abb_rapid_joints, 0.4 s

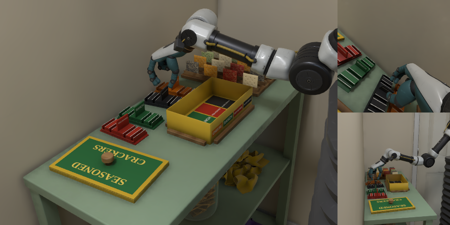R joints 28 16 78 12 -64 3, 602 -358 73, 9 -1 -100, 99 -11 9, 31, tips 15 23 124, 24 70 125, 7 69 125, -10 40 66, -21 39 60. Torso joints 428. Base. Camera 186 629 589, 33 -80 -50, -94 -35 -5
MoveAbsJ [27.6,15.6,78.4,11.9,-64.0,3.3], vmax, fine, tool0;
g_MoveTo 31.2;
Set_thumb [14.7,23.3,123.9];
Set_index [23.6,69.6,125.0];
Set_middle [6.6,69.5,125.0];
Set_ring [-9.9,40.1,65.7];
Set_little [-21.4,39.1,59.7];
Set_torso [427.6];
Set_base [0.0,0.0,0.0];

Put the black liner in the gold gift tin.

MoveAbsJ [27.2,15.6,78.4,11.8,-63.7,3.4], vmax, fine, tool0;
g_MoveTo 29.9;
Set_thumb [14.7,25.4,123.9];
Set_index [23.5,67.6,125.0];
Set_middle [6.6,67.5,125.0];
Set_ring [-10.0,40.8,65.0];
Set_little [-21.1,39.2,59.6];
Set_base [0.1,0.1,0.0];
